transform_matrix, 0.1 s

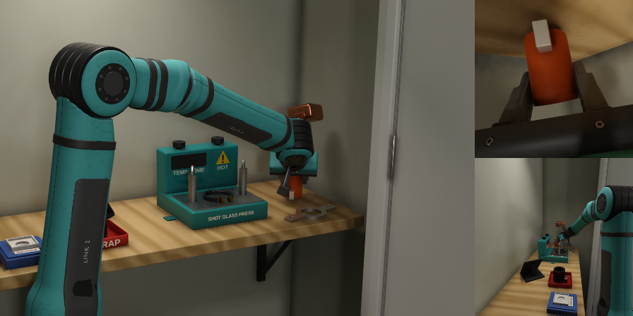R 774 -232 49, 78 19 -60, -23 97 0, 43. Camera -1045 -707 573, 92 31 -25, 33 -94 2
matrix: -0.587 -0.234 0.775 0.774 -0.142 0.972 0.186 -0.232 -0.797 -0.001 -0.604 0.049; gripper: 0.043

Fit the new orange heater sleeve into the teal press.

matrix: -0.565 -0.326 0.758 0.744 -0.194 0.946 0.262 -0.243 -0.802 0.001 -0.597 0.077; gripper: 0.039
